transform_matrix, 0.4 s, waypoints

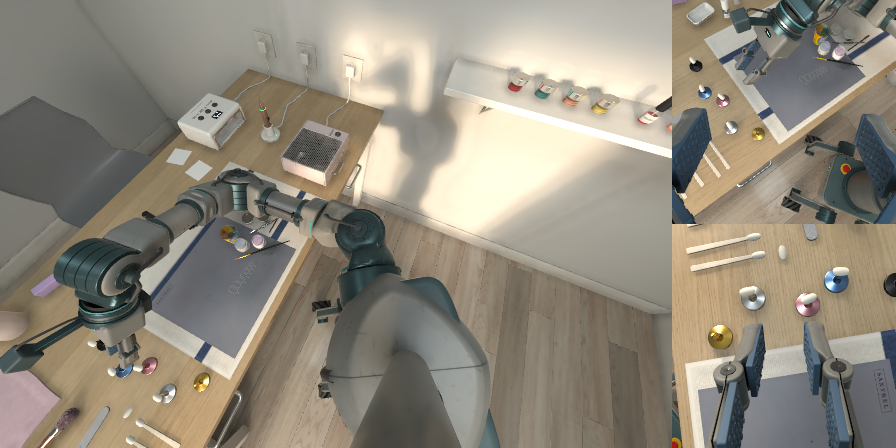R 559 -75 932, 39 48 -78, 77 -63 0, 28. L 443 74 1208, 22 -73 -64, -94 -35 7, 96. Base. Head -97 65. Camera 164 -61 1411, -6 -43 -90, -99 12 1
right matrix: 0.496 0.774 0.394 0.559 0.607 -0.633 0.481 -0.075 0.622 0.000 -0.783 0.932; gripper: 0.028
left matrix: 0.275 -0.935 0.223 0.443 -0.585 -0.347 -0.733 0.074 0.763 0.071 -0.642 1.208; gripper: 0.096
base: 0.000 0.000 0.000
head: -1.695 1.127

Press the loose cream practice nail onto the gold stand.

right matrix: 0.486 0.823 0.295 0.642 0.700 -0.569 0.433 0.019 0.524 -0.004 -0.852 0.855
left matrix: 0.273 -0.936 0.223 0.443 -0.584 -0.346 -0.734 0.075 0.764 0.071 -0.641 1.208
